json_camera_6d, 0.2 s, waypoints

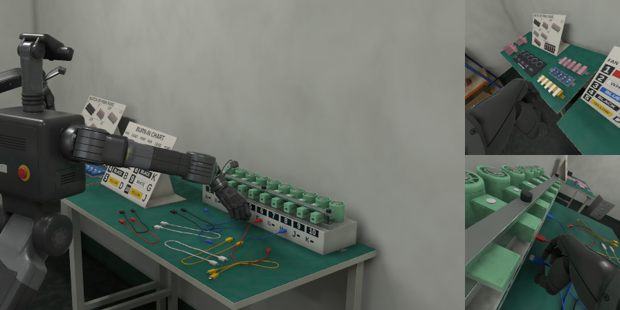R 36 235 2149, 23 89 39, 62 17 -77, 4, tips 18 33 106, 18 59 109, 7 45 66, -10 42 58, -22 41 53. L -721 -156 2434, 29 93 22, 30 13 -94, 14, tips 17 -27 107, 17 -67 108, 7 -44 74, -10 -40 66, -21 -39 59. Base. Camera 776, 1 -97 -25
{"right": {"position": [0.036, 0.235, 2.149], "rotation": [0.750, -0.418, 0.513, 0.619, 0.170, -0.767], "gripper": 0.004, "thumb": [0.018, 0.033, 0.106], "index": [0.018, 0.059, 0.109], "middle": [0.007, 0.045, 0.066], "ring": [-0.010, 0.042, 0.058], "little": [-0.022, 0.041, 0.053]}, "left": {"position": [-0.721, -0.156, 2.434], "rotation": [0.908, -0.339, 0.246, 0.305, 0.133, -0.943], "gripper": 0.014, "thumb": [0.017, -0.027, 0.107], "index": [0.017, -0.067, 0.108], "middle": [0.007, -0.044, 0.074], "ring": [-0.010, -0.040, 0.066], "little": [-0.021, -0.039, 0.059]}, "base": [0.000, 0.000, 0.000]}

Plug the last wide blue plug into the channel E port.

{"right": {"position": [0.038, 0.232, 2.151], "rotation": [0.748, -0.420, 0.514, 0.622, 0.171, -0.765], "gripper": 0.000, "thumb": [0.018, 0.036, 0.105], "index": [0.019, 0.054, 0.107], "middle": [0.007, 0.044, 0.066], "ring": [-0.010, 0.042, 0.058], "little": [-0.021, 0.041, 0.053]}, "left": {"position": [-0.721, -0.155, 2.434], "rotation": [0.906, -0.343, 0.249, 0.309, 0.133, -0.942], "gripper": 0.014, "thumb": [0.018, -0.025, 0.107], "index": [0.017, -0.067, 0.108], "middle": [0.007, -0.043, 0.073], "ring": [-0.010, -0.041, 0.066], "little": [-0.021, -0.039, 0.060]}, "base": [0.000, 0.001, 0.001]}
